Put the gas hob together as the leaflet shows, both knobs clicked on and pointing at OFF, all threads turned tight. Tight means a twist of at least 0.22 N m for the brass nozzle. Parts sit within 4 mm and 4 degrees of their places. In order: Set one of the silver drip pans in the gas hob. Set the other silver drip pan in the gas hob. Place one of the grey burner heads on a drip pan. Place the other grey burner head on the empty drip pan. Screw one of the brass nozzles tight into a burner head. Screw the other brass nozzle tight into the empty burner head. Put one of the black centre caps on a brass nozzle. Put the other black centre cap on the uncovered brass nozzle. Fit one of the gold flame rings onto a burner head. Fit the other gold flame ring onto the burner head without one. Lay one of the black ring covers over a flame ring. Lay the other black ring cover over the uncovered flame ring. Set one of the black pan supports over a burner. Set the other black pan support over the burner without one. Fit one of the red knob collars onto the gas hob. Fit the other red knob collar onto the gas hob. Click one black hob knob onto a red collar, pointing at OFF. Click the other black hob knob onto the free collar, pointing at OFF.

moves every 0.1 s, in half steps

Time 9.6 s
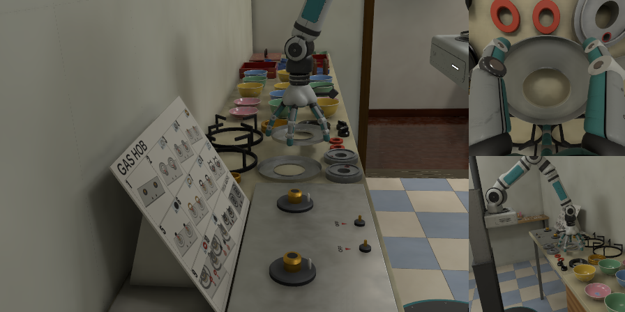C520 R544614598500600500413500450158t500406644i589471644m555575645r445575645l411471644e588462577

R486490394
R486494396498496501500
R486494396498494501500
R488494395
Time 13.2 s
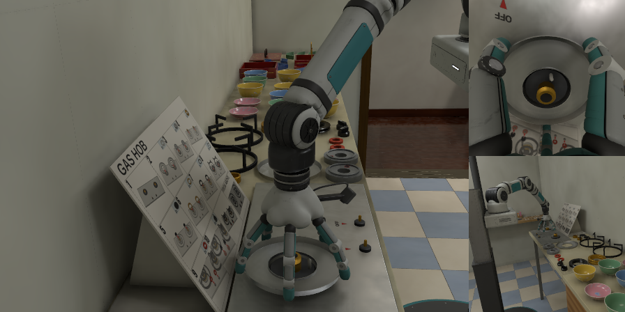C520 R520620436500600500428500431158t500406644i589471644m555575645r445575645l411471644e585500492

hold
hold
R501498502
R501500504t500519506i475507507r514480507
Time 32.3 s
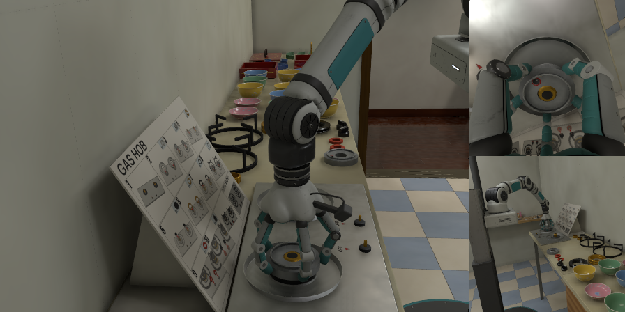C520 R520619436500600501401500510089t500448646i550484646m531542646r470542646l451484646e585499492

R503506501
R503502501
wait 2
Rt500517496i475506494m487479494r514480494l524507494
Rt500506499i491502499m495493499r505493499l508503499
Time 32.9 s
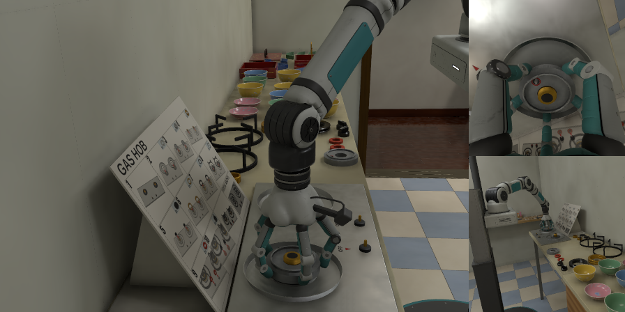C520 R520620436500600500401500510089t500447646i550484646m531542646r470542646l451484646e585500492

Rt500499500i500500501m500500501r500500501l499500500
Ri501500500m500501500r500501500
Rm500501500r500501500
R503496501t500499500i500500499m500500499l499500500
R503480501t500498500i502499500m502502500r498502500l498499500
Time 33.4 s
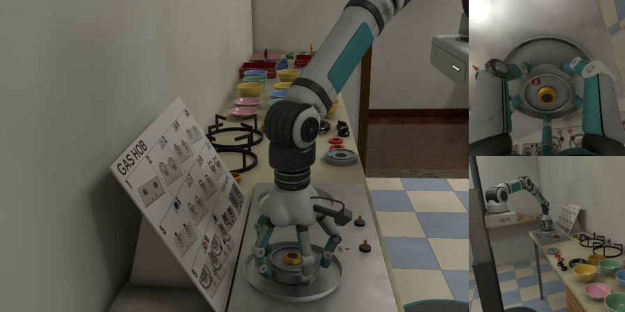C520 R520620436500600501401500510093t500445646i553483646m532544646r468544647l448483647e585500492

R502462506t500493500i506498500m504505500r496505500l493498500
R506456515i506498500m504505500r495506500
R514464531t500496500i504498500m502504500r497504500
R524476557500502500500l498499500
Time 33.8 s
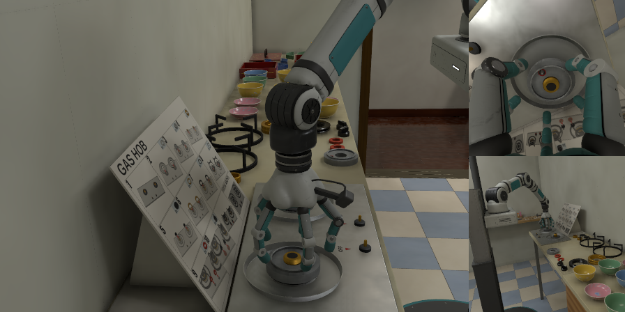C520 R521612439500600501401500510106t500439646i558481646m536549646r464549647l442482647e586492494

R532486584
R536492600
R538494601
R539496603
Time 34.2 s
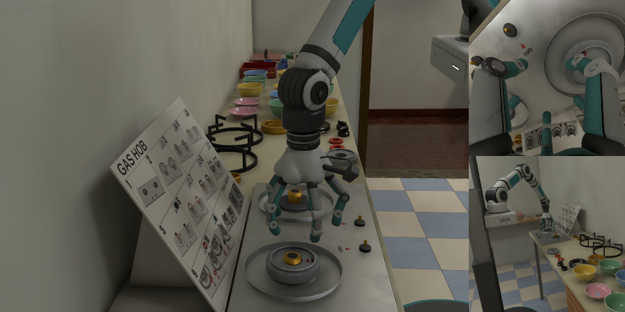C520 R529611459500600500401500511106t500439646i558481647m536549646r464549647l442481647e587476502

R539498603
R539498603
R539496603
R538496601500500500500
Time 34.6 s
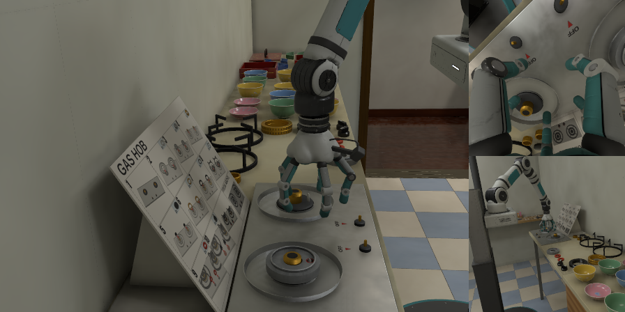C520 R537610482500600500401500511106t500439646i558481647m536549646r464549647l442481647e589465513

R538498601
R539498603
R539498603
R539496603
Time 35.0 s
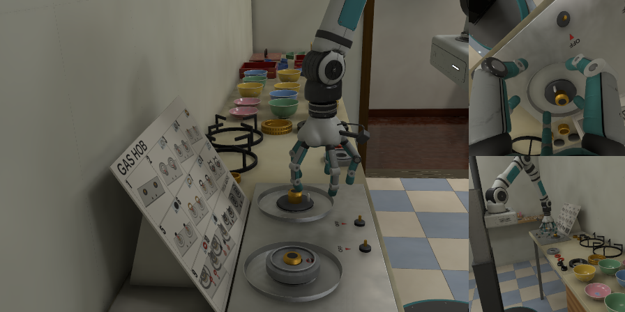C520 R545610505500600500401500511106t500439646i558481647m536549646r464549647l442481647e590458524

R539496603
R538498601
R538498601
R539498603
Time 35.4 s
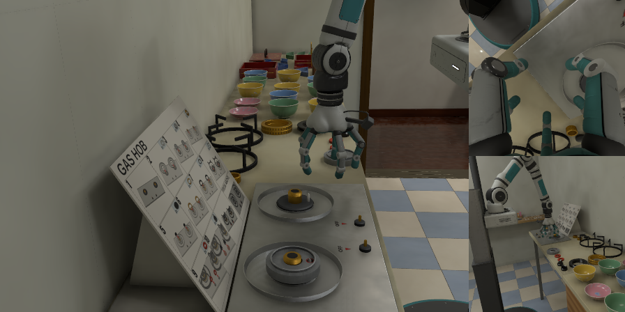C520 R553610527500600500401500511106t500439646i558481647m536549646r464549647l442481647e591453536

R539498603500502500500
R539498603
R538498601
R538498601
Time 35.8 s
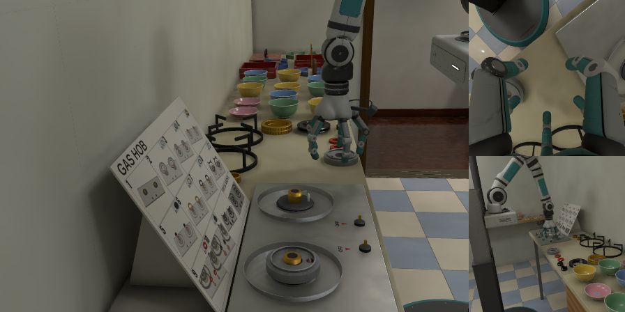C520 R561610550500600499401500512106t500439646i558481647m536549646r464549647l442481647e593450550

R538498601
R537502597
R533508586
R523514560
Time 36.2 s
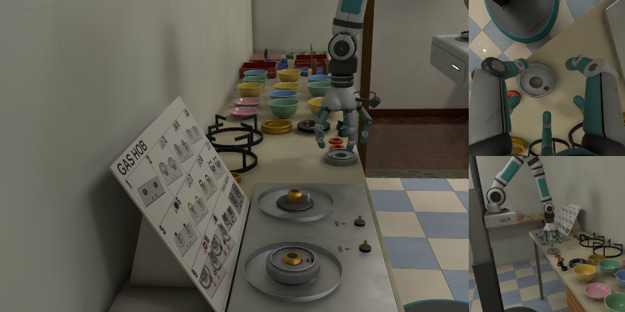C520 R569611571500600499401500512106t500439646i558481647m536549646r464549647l442481647e596450564

R513518534
R506516515
R503510503
hold
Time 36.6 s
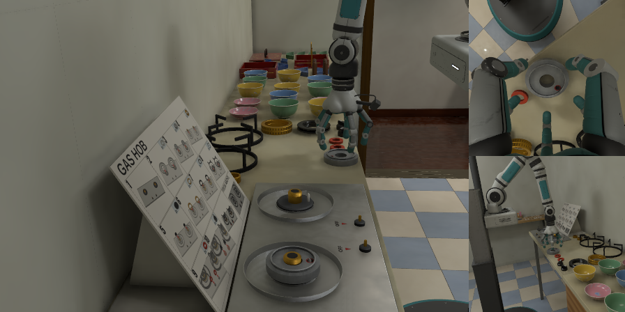C520 R570614575500600500401500512106t500439646i558481647m536549646r464549647l442481647e594453568

hold
hold
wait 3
R502500499
hold
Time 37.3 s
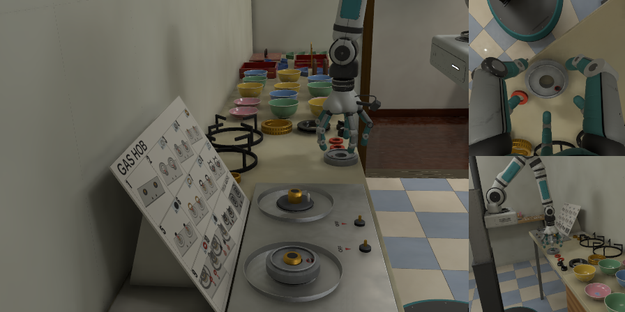C520 R570615575500600500401500512106t500439646i558481647m536549646r464549647l442481647e593453568

hold
hold
R503516501
R503534503
R501544504
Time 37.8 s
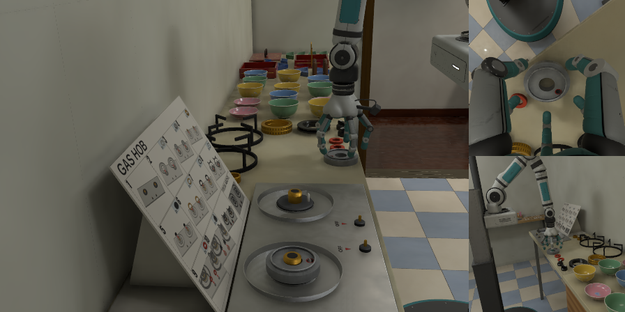C520 R571618575500600500401500512106t500439646i558481647m536549646r464549647l442481647e590456569

R501542502t500502500i498501500m499498500r501499500l502501500
R503528501t500506500i495502500m497495500r503496500l505502500
R503510501t500509500i492503500m495493500r505493500l508503500
R502502499t500511500i490503500m494491500r506491500l510503500
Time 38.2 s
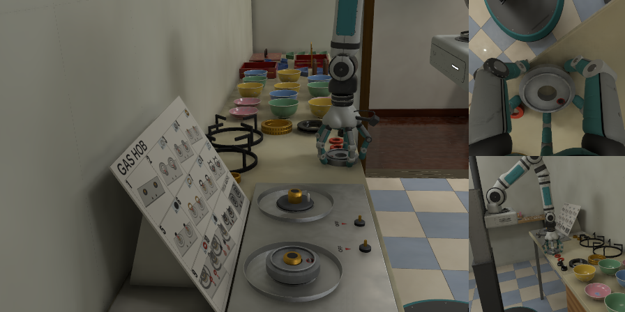C520 R570625576500600500401500512097t500444646i554482647m533546646r467546647l446483647e586462571

Rt500503500i495502500m497496500r503496500l505501500
Rt500510498i485505497m491487497r509488497l514504497
Rt500519496i474509493m484477493r516478493l526508493
Rt500523494i469510491m481473491r519475491l530510491
R503498501
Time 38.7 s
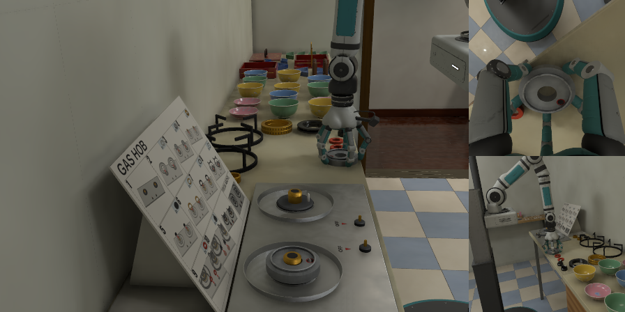C520 R570625575500600500401500512089t500448646i551484646m531543646r469542646l451484646e585462570

R502496499500498500500
R496488489500486500500
R489478476500472500500m482474491
R479476461500454500500
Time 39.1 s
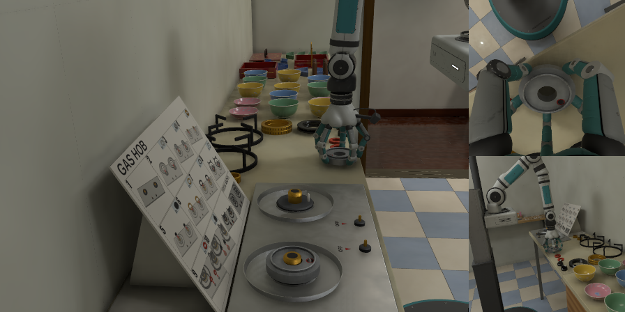C520 R568622572501600500400501496089t500448646i551484646m531543646r470542646l451484646e586460568

R469476447498438501500
R467480440498432501500
R468482437501430502500
R467484440501430502500
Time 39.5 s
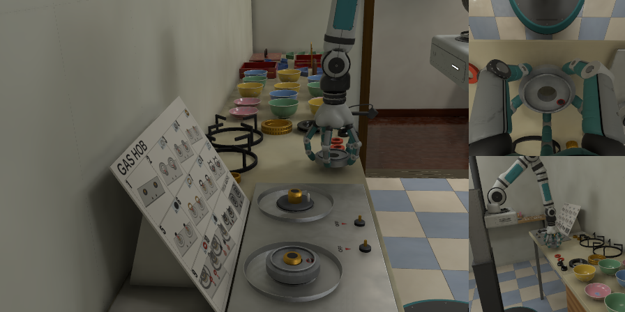C520 R561619558500600500416500446089t500448646i551484646m531543646r470542646l451484646e586457557

R467484440498432501500
R467486440498432501500
R467486440500432500500
R467486440500432500500i469508491
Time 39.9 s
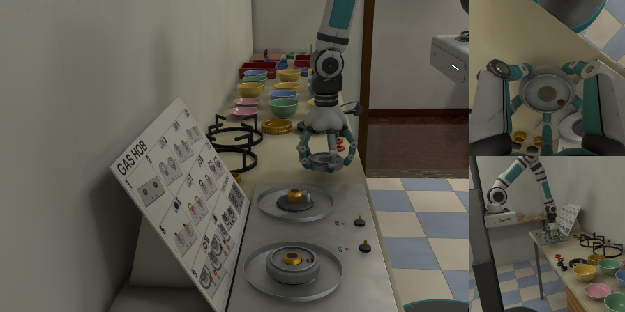C520 R553616544500600500454501411089t500448646i551484646m531543646r470542646l451484646e586457547

R467484440498432501500
R467484442498432501500
R467484442500430500500
R467486440500430500500
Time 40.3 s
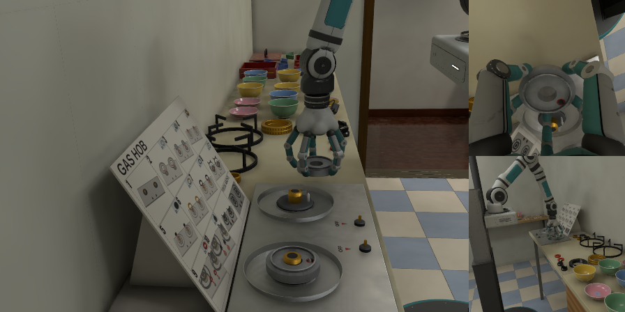C520 R545613531500600501507501400089t500448646i551484646m531543646r470542646l451484646e586457539

R467486440498432501500
R465484443498432501500
R465484443500432500500m483473491
R467486440500432500500
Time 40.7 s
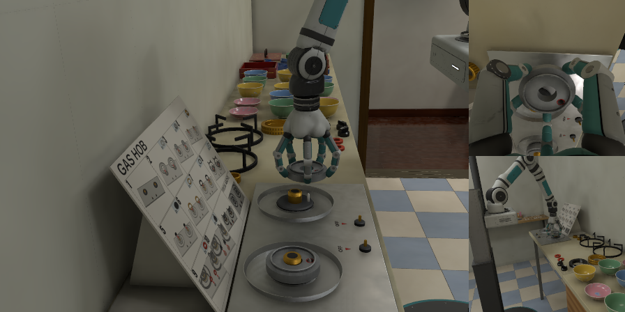C520 R537610517500600501556500417089t500448646i551484646m531542646r470542646l451484646e586459531

R467486440498430501500
R467490442498432501500
R472496449498440501500
R481508467500462500500
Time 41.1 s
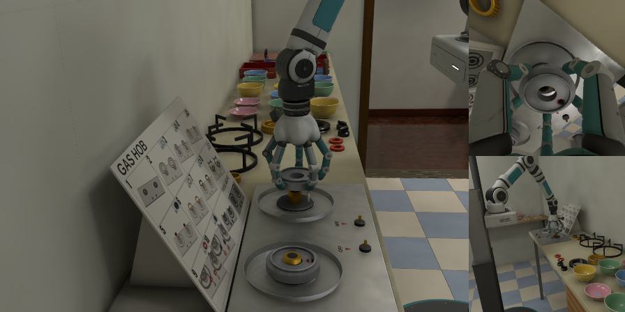C520 R530610505500600500588500452089t500448646i551484646m531542646r470542646l451484646e585463525

R492516484500482500500
R499516496498494501500
R500506500
R503500503
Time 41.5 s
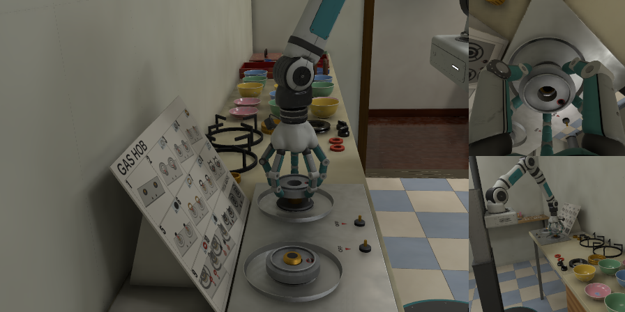C520 R529613503500600500590500457089t500448646i551484646m531542646r470542646l451484646e583466523

hold
hold
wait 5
R503498501
R503500501r517476492l529508492
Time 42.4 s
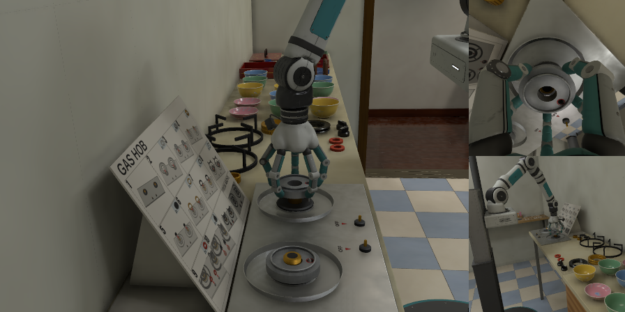C520 R529613503500600500590500456089t500448646i551484646m531542646r470542646l451484646e583466523

R503506501
R503510501
R503510501
R503510501
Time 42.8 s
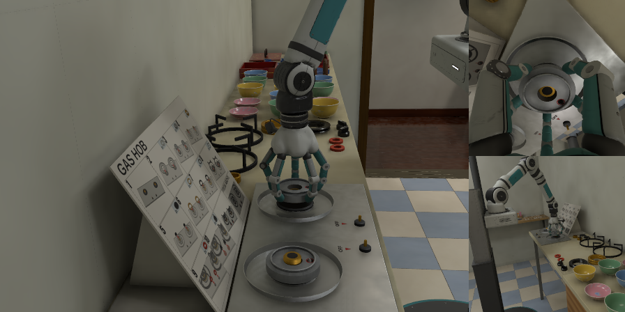C520 R529616503500600500590500456089t500448646i551484646m531542646r470542646l451484646e582468523

R503510503
R503510503
R501510502
R501510502
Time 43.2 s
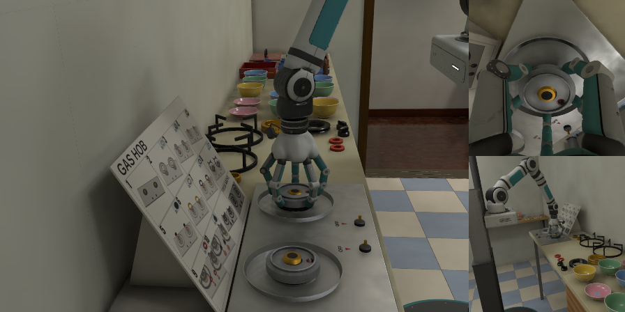C520 R529619503500600500590500456089t500448646i551484646m531542646r470542646l451484646e581470523

R503506501
R503504501
hold
hold
hold
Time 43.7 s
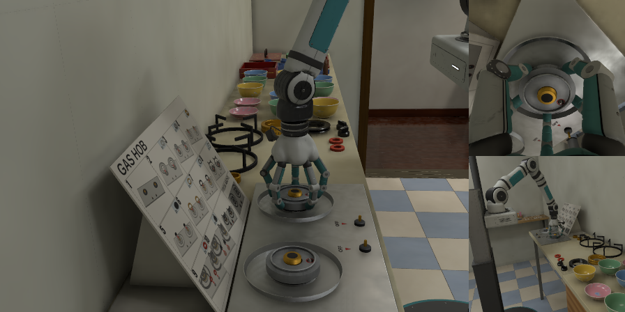C520 R529620503500600500590500456089t500448646i551484646m531542646r470542646l451484646e580471522

R503498501500502500500t500511498i484504497m491486497r509487497l515504497
Rt500499500i500500501m500500501r500499500l501500500
Ri501500500m500501500r500501500l499500500
Rr500501500
Rt500500499m500500499r500501500
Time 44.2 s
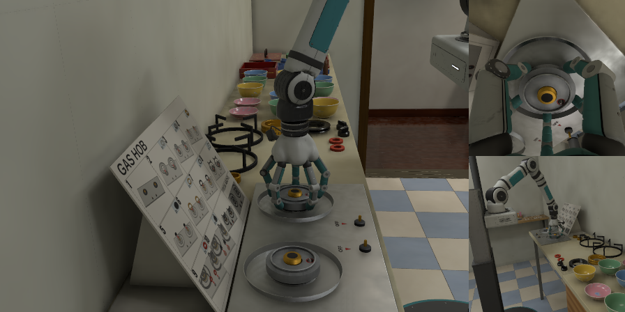C520 R529620503500600500590500456093t500446646i553483646m532544646r469544646l449484646e580471522

R503496503t500499500i500499500m501500500r499500500l499500500
R503482503t500495500i504498500m503503500r497504500l495498500
R501466502t500492501i507497500m504506500r495506500l492497500
R497460508t500494500i506498500m503505500
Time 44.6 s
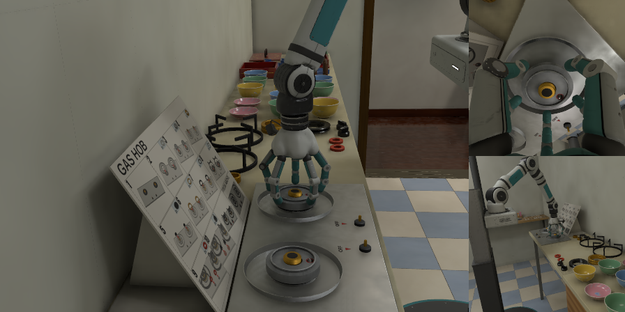C520 R529615503500600500590500456103t500440646i557481646m535548646r465548646l444482646e582468523

R489464517t500503500i498501500m498498500r501498500l503501500
R475474535500502500500t500509500i492503500m495493500r505493500l509503500
R459482554500504500500t500512500i489504500m493490500r507490500l512504500
R446490567500504500500t500512500i489504500m493490500r507490500l511504500
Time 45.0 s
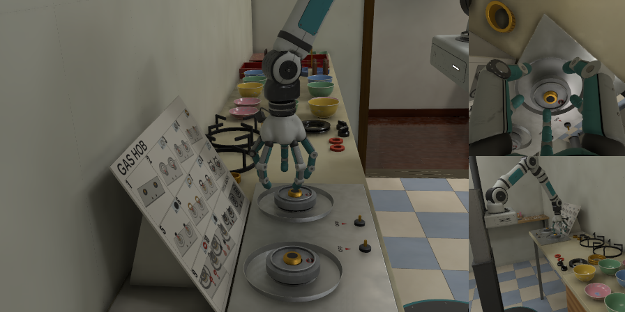C520 R522611512500600500589500454087t500449646i550484647m530542646r470542647l451484646e582466528

R440494574500504500500t500512500i489504500m493491500r507490500l511503500
R439494577500504500500t500511500i489504500m493491500r507490500l511503500
R440494578501504502500t500511500i489504500m493491500r507490500l511504500
R440494578501504502500t500502500i497501500m498498500r502498500l503501500
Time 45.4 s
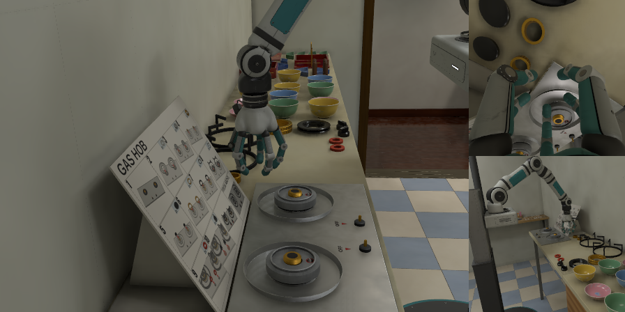C520 R508610529500600500587500451060t500463646i538488647m523531646r478531647l464488647e576471537

R439498577t500509497i488504496m493490496r508490496l512504496
R441500571501504502500t500501500i498500500m499499500r501499500l502500500
R451504563t500503501i496501501m498497501r501498501l502501501
R468510544500502500500t500503500i495501499m497496499r503496499l505502499
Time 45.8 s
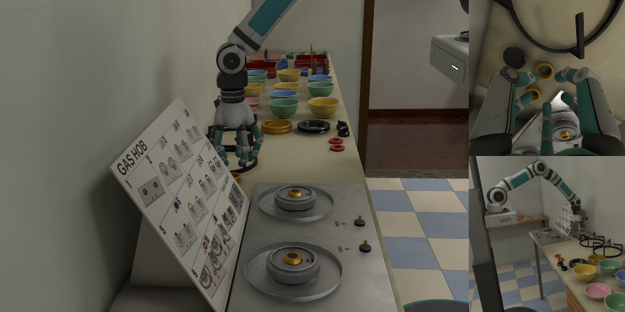C520 R495611544500600500586500449053t500465646i533489646m520528646r480528646l467489646e571478545

R482516526t500513495i482506492m489485492r511484492l518506492
R492512512t500501500i498501500m499499500r501499500l501500500
R500506504t500496502i505498503m503505503r496505503l494498503
hold
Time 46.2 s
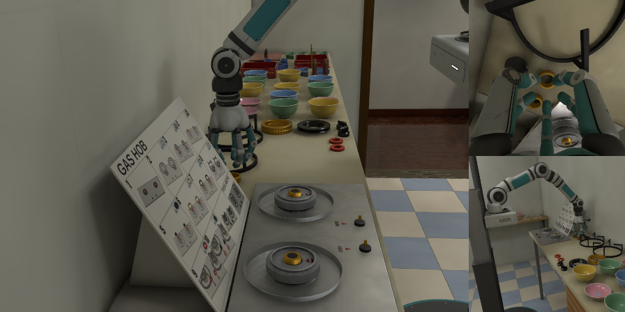C520 R493613546500600500586500449046t500468646i529491646m518525646r482524646l471491646e569482547

hold
hold
R503516501501502502500i501500500
R504536499m501500500
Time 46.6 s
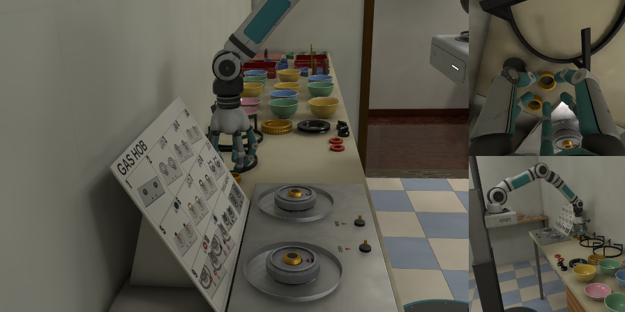C520 R494616546500600500586500448052t500466647i532489647m519527647r480527647l468490647e569483547

R504544499
R503540501t500502500i498501500m499498500r502498500l502501500
R501526502t500506500i495502500m497496500r504495500l505502500
R503510501t500509500i491503500m495493500r505493500l509503500
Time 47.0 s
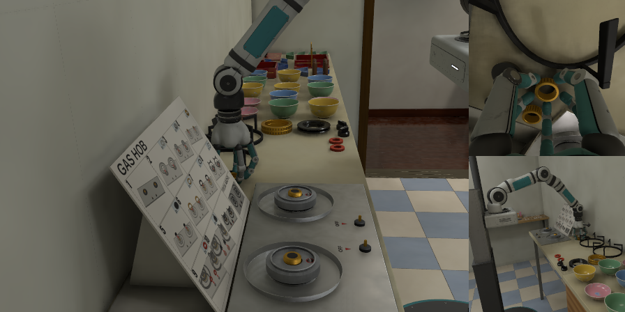C520 R493624546500600500586500448045t500470647i530490647m518525647r482525647l471491647e567489547

R503500501t500511500i489503500m494491500r505494500l511503500
Rt500505500i495502500m497496500r504495500l506502500
Rt500503498i496501498m498497498r503496498l504501498
Rt500507496i489503494m493491494r507490494l510503494
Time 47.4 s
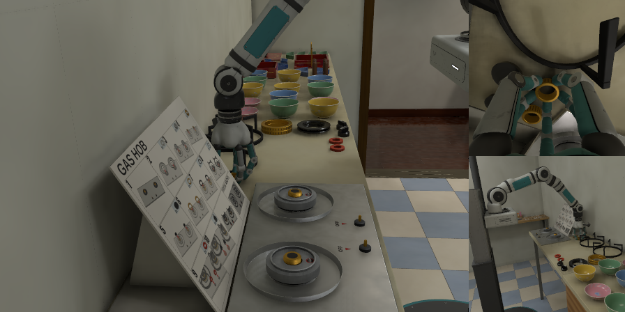C520 R494624546500600500586501448038t500473647i526492648m516522647r484522648l475492648e567489547

Rt500512493i482505490m489485490r511485490l517505490
Rt500514493i480506490m489484490r512484490l519506490
R503494501i481506490m489485491l518506491
R502480499r511485491
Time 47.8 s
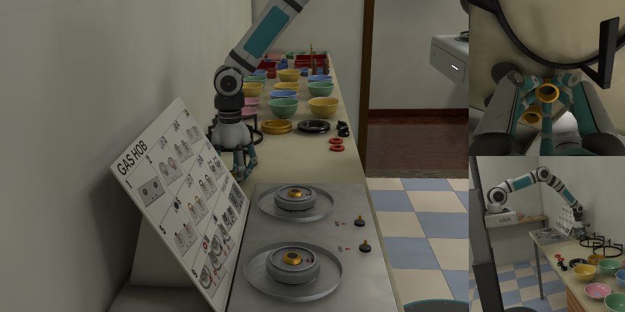C520 R494624546500600500586501448036t500474646i525492647m515521646r485521647l476492646e567489547

R504462494
R513442478500496500500
R521430460500492500500
R530436437500490500500
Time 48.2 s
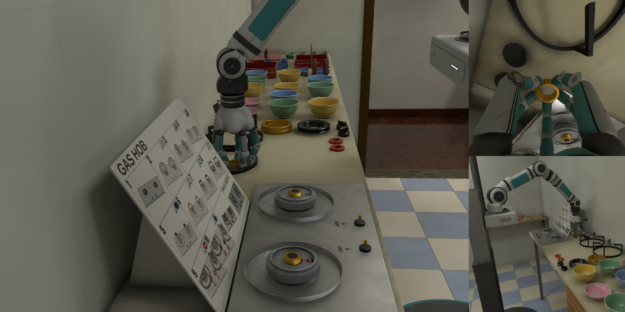C520 R497611539499600500588501452036t500474646i525492647m515521646r485521647l476492646e571480544

R538452419500490500500
R541470410500490500500
R542482407499490498500
R542492407499490498500
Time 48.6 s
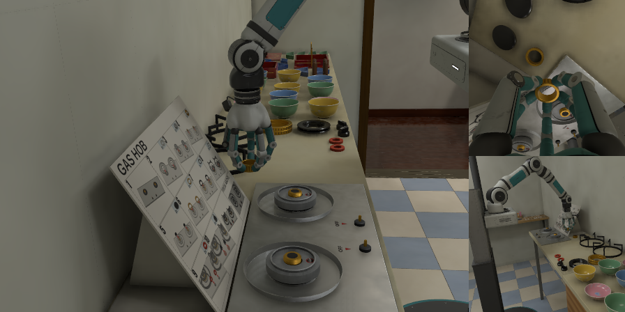C520 R505606518500600501591501459036t500474646i525492647m515521646r485521647l476492646e576471534

R541496405498490501500
R539498404498488501500i481504491
R533498402500488500500
R529498401500490500500
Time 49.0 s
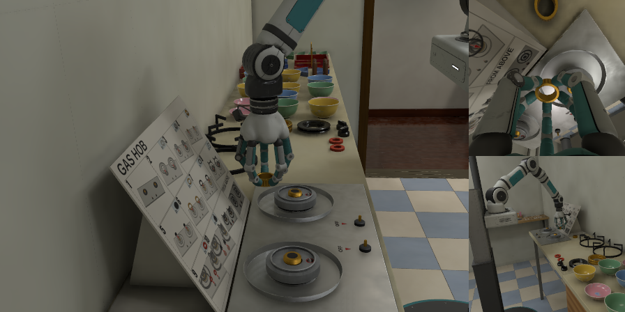C520 R513606496499600501594501467036t500474646i525492647m515521646r485521647l476492646e580470523

R526498400500490500500
R522496400498488501500
R517496399497488499500
R515496398500490500500i481505490m490484491
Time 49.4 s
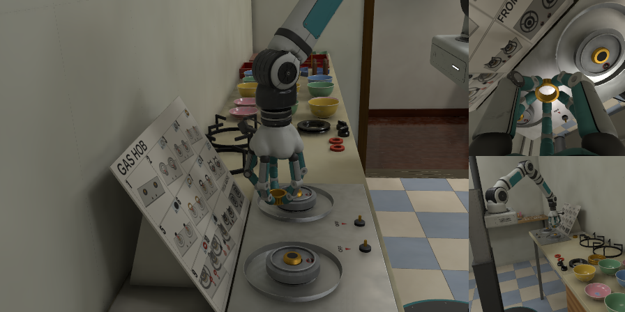C520 R517605473499600501597501475036t500474646i525492647m515521646r485521647l476492646e583473512

R513498399500490500500
R510498398498490501500
R509500398498490501500
R509506400500488500500
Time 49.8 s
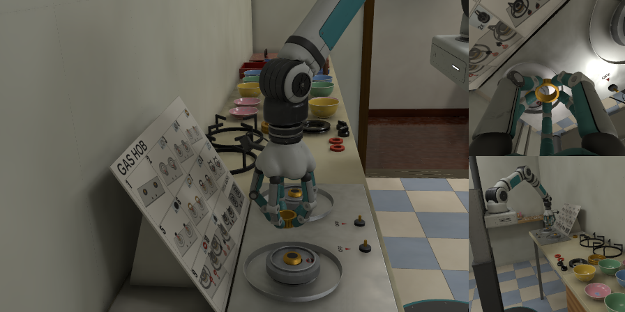C520 R519606450499600501598501483036t500474646i525492647m516521646r485521647l476492646e585481501

R508512409500490500500
R507520433498494501500
R505524462498496501500
R503516484
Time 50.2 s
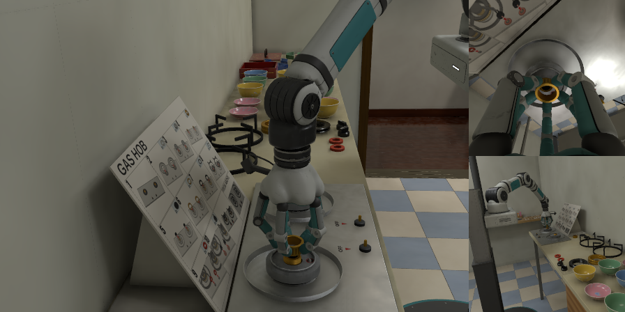C520 R520611437499600501599501487036t500474646i525492647m516521646r485521647l476492646e586493493

R503506497
hold
hold
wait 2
R503500501
